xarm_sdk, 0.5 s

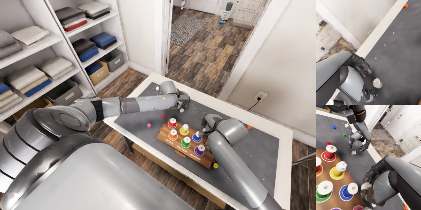R 486 16 138, -1 0 -100, 87 49 -1, 16, tips 18 30 123, 25 63 125, 6 63 125, -14 43 57. L 605 193 61, 0 0 -100, -92 39 0, 40, tips 16 -18 124, 26 -75 125, 6 -75 125, -13 -40 67. Camera 112 42 723, 50 34 -80, 55 -83 0
right.set_servo_cartesian([485.9, 15.8, 137.9, -179.6, -0.1, 119.2])
right.set_gripper_position(143)
right.move_thumb(17.8, 30.3, 123.2)
right.move_index(24.9, 62.7, 124.6)
right.move_middle(5.6, 63.1, 124.9)
right.move_ring(-13.6, 43.0, 56.7)
left.set_servo_cartesian([604.6, 193.5, 61.2, -179.8, -0.1, -113.0])
left.set_gripper_position(357)
left.move_thumb(16.3, -18.1, 123.8)
left.move_index(26.1, -74.9, 124.8)
left.move_middle(5.6, -74.9, 124.7)
left.move_ring(-13.1, -40.2, 66.7)

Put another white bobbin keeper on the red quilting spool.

right.set_servo_cartesian([476.9, 32.5, 119.0, -179.6, -0.1, 119.9])
right.set_gripper_position(10)
right.move_thumb(18.5, 41.1, 120.3)
right.move_index(24.9, 57.6, 123.3)
right.move_middle(5.6, 57.1, 122.8)
right.move_ring(-13.5, 43.1, 56.7)
left.set_servo_cartesian([604.3, 193.4, 61.3, -179.8, 0.0, -113.0])
left.set_gripper_position(358)
left.move_thumb(16.5, -17.9, 123.8)
left.move_index(25.7, -74.6, 124.8)
left.move_middle(5.6, -75.1, 124.8)
left.move_ring(-13.1, -40.2, 66.8)
